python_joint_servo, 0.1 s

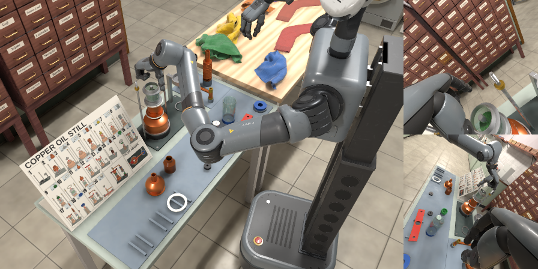R joints 51 145 -44 144 156 -42 -43, 365 -296 1119, 0 0 -100, 67 74 0, 9, tips 17 34 123, 25 60 124, 6 59 125, -13 40 67. L joints 63 41 -53 98 45 -73 48, 670 35 1060, 6 -1 -100, -95 29 -6, 70, tips 17 12 122, 29 -105 124, 6 -44 76, -13 -40 66. Torso joints 685. Base. Camera 141 992 1956, 22 -63 -74, -95 -32 0
right.servo_j([0.890, 2.530, -0.771, 2.506, 2.721, -0.740, -0.755])
right.gripper.move(0.009)
right.move_thumb(0.017, 0.034, 0.123)
right.move_index(0.025, 0.060, 0.124)
right.move_middle(0.006, 0.059, 0.125)
right.move_ring(-0.013, 0.040, 0.067)
left.servo_j([1.094, 0.709, -0.930, 1.706, 0.779, -1.272, 0.835])
left.gripper.move(0.070)
left.move_thumb(0.017, 0.012, 0.122)
left.move_index(0.029, -0.105, 0.124)
left.move_middle(0.006, -0.044, 0.076)
left.move_ring(-0.013, -0.040, 0.066)
torso.move(0.685)
base.move(0.000, 0.000, 0.000)

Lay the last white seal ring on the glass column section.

right.move_thumb(0.017, 0.033, 0.123)
right.move_index(0.025, 0.060, 0.125)
right.move_ring(-0.013, 0.040, 0.066)
left.servo_j([1.094, 0.710, -0.929, 1.708, 0.779, -1.273, 0.836])
left.move_thumb(0.016, 0.009, 0.123)
left.move_index(0.028, -0.104, 0.124)
left.move_middle(0.006, -0.044, 0.075)
